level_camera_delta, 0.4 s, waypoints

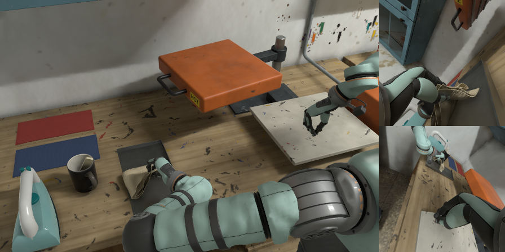R 362 655 813, 10 99 -3, -95 11 28, 0, tips 11 37 103, 19 41 105, 3 43 105. L -116 774 775, -51 72 47, 48 69 -54, 2, tips 11 -30 105, 18 -45 106, 4 -46 106. Camera 832, -1 61 79, 100 1 0

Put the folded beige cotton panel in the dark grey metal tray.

R500500500t501503499i500499500m500499500 L505508498500500500498t502488496i498510496m500504498
